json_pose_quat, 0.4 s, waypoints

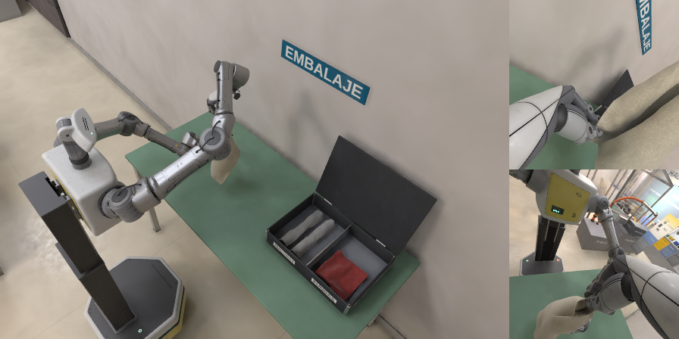R 654 -74 505, 6 -6 -100, -70 71 -9, 0, tips 17 41 135, 26 53 136, 6 53 136, -11 51 132. L 694 -36 175, -28 -96 -10, -96 28 -1, 0, tips 17 -43 135, 27 -53 135, 9 -53 137, -11 -52 131. Base. Camera -143 -1110 1603, 47 47 -75, 72 -69 2
{"right": {"position": [0.654, -0.074, 0.505], "rotation": [0.016, -0.379, 0.924, -0.041], "gripper": 0.000, "thumb": [0.017, 0.041, 0.135], "index": [0.026, 0.053, 0.136], "middle": [0.006, 0.053, 0.136], "ring": [-0.011, 0.051, 0.132]}, "left": {"position": [0.694, -0.036, 0.175], "rotation": [0.537, 0.443, -0.593, 0.405], "gripper": 0.000, "thumb": [0.017, -0.043, 0.135], "index": [0.027, -0.053, 0.135], "middle": [0.009, -0.053, 0.137], "ring": [-0.011, -0.052, 0.131]}, "base": [0.000, 0.000, 0.000]}

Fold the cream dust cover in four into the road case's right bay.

{"right": {"position": [0.655, -0.085, 0.496], "rotation": [0.017, -0.367, 0.929, -0.041], "thumb": [0.021, 0.073, 0.121], "index": [0.021, 0.036, 0.128], "middle": [0.005, 0.043, 0.131]}, "left": {"position": [0.704, 0.020, 0.212], "rotation": [0.458, 0.505, -0.637, 0.360], "thumb": [0.021, -0.074, 0.121], "index": [0.020, -0.036, 0.128], "middle": [0.006, -0.043, 0.131]}}
